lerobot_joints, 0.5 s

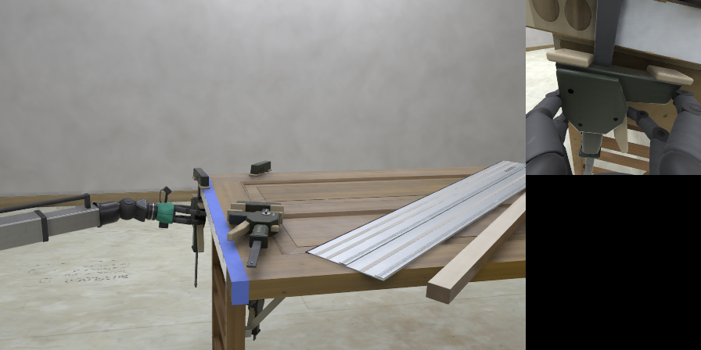R joints -72 122 145 116 24 -36, 434 897 662, 63 76 -18, 78 -59 21, 126, tips 18 -70 146, 18 81 141, -18 24 146, -18 -72 146. Torso joints 376. Camera 1513 -360 1254, -53 81 -26, 84 55 2
{"j1.pos": -72.1, "j2.pos": 122.1, "j3.pos": 144.9, "j4.pos": 116.2, "j5.pos": 24.0, "j6.pos": -36.5, "grip.pos": 100, "thumb_x.pos": 18.4, "thumb_y.pos": -70.1, "thumb_z.pos": 145.9, "index_x.pos": 18.4, "index_y.pos": 80.8, "index_z.pos": 141.1, "middle_x.pos": -18.4, "middle_y.pos": 24.1, "middle_z.pos": 146.4, "ring_x.pos": -18.4, "ring_y.pos": -71.7, "ring_z.pos": 145.8, "t1.pos": 376.3}

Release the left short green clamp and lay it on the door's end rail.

{"j1.pos": -72.0, "j2.pos": 122.1, "j3.pos": 144.9, "j4.pos": 116.1, "j5.pos": 23.7, "j6.pos": -35.4, "grip.pos": 99, "thumb_x.pos": 18.6, "thumb_y.pos": -62.3, "thumb_z.pos": 149.6, "index_x.pos": 18.4, "index_y.pos": 67.8, "index_z.pos": 147.0, "middle_x.pos": -18.4, "middle_y.pos": 14.4, "middle_z.pos": 144.7, "ring_x.pos": -18.4, "ring_y.pos": -72.3, "ring_z.pos": 146.4, "t1.pos": 376.4}
